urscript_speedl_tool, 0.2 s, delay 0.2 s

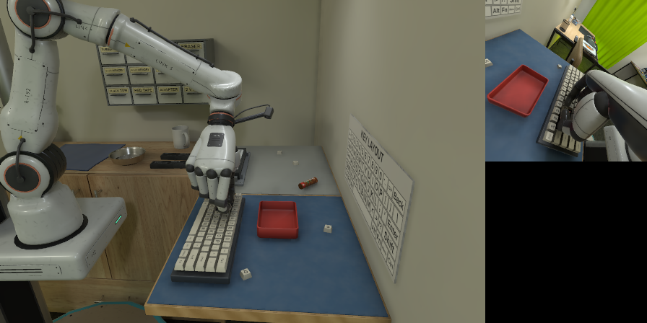R -52 377 649, 1 100 -1, -18 0 -98, 1, tips 24 50 154, 26 81 157, 9 64 89, -14 61 79, -31 60 72. Base. Camera 412, -1 37 93, 100 4 0

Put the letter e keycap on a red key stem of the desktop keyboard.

speedl(in_tool([0.000, 0.000, 0.000, 0.00, 0.00, 0.00]), a=5)
rq_move(249)
set_thumb([0.002, -0.015, 0.003])
set_index([-0.001, 0.018, 0.004])
set_middle([0.000, 0.000, 0.000])
set_ring([0.000, 0.000, 0.000])
set_little([0.000, 0.000, 0.000])
set_base([0.000, 0.000, 0.00])
